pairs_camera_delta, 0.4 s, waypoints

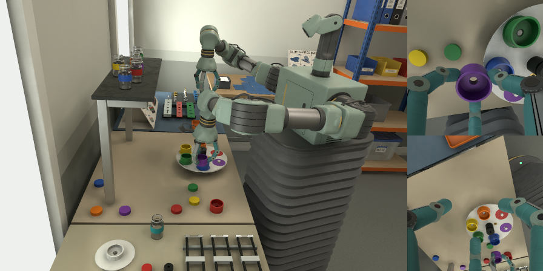R 6 -221 1423, -7 89 44, 68 37 -63, 73, tips 0 -44 146, 39 22 146, -38 22 146. L -8 87 1179, -14 86 50, -44 -50 75, 42, tips 0 28 146, 26 -16 146, -25 -14 146. Base. Camera 1539, 7 -89 -44

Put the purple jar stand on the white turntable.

R: position x=+0 y=+0 z=+0 grip=+1 thumb thumb_x=+0 thumb_y=-1 thumb_z=+0 index index_x=+1 index_y=+1 index_z=+0 middle middle_x=+0 middle_y=+0 middle_z=+0 | L: position x=+69 y=-16 z=+84 rotation rx=+0.3 ry=-2.0 rz=-1.6 grip=-15 thumb thumb_x=+0 thumb_y=-21 thumb_z=-10 index index_x=-27 index_y=+16 index_z=-15 middle middle_x=+25 middle_y=+14 middle_z=-14 | base forward=+0 left=+0 turn_left=+0.0
